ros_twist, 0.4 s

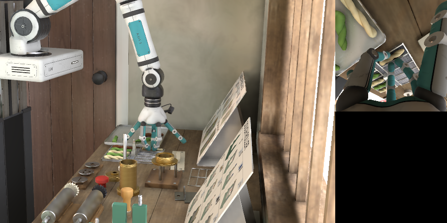R 512 58 843, 0 0 -100, 18 -98 0, 19, tips 0 -17 146, 112 -37 130, 10 14 147, -10 15 147, -106 -35 135. Base. Camera 1112 -1691 1423, -29 93 -24, 95 30 2

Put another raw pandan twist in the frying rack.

twist: {linear: {x: 0.000, y: -0.002, z: 0.018}, angular: {x: 0.00, y: 0.00, z: 0.00}}
gripper: {position: 0.019}
thumb: {thumb_x: 0.000, thumb_y: 0.000, thumb_z: 0.000}
index: {index_x: 0.004, index_y: 0.000, index_z: -0.005}
middle: {middle_x: 0.000, middle_y: 0.000, middle_z: 0.000}
ring: {ring_x: 0.000, ring_y: -0.003, ring_z: -0.002}
little: {little_x: -0.003, little_y: -0.001, little_z: 0.000}
cmd_vel: {linear: {x: 0.000, y: 0.000}, angular: {z: 0.000}}
